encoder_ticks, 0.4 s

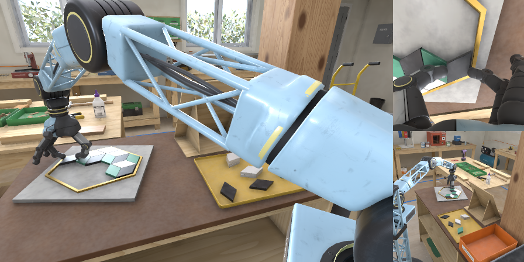R joints 11 67 -6 47 6 66 -44, 952 -205 909, 0 0 -100, 88 47 0, 38, tips 0 -33 158, 30 110 168, 0 28 160, -30 110 168. Torso joints 544. Base. Camera 197 210 1329, 41 -82 -39, -89 -45 1
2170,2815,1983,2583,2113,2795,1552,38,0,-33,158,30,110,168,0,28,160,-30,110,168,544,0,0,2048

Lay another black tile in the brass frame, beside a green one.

2170,2816,1983,2583,2113,2794,1552,40,0,-34,158,30,110,168,0,29,160,-30,110,168,544,0,0,2048
